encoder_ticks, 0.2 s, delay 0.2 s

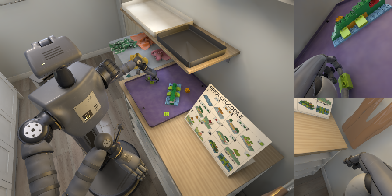R joints 64 36 -72 136 -141 101 -103, 419 -75 172, 0 0 -100, 99 15 0, 96, tips 15 -12 123, 21 106 124, 4 106 125, -13 107 122, -28 104 102. L joints -42 11 77 107 66 -72 -38, 100 612 13, 1 0 -100, -91 -41 -1, 15, tips 17 -25 106, 21 -67 108, 6 -44 71, -10 -40 63, -21 -39 57. Torso joints 720. Base. Camera 676 -265 976, -40 54 -74, 85 53 -7
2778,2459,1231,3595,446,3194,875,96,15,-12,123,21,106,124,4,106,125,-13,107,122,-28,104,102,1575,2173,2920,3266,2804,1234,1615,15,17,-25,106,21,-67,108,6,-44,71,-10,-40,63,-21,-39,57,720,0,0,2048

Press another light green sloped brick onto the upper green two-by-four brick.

2778,2458,1231,3594,446,3194,875,96,15,-12,123,21,106,124,4,106,125,-13,107,122,-28,104,102,1561,2231,2949,3348,2810,1161,1729,0,19,-47,97,21,-45,96,6,-44,67,-10,-40,59,-20,-39,54,720,0,0,2048
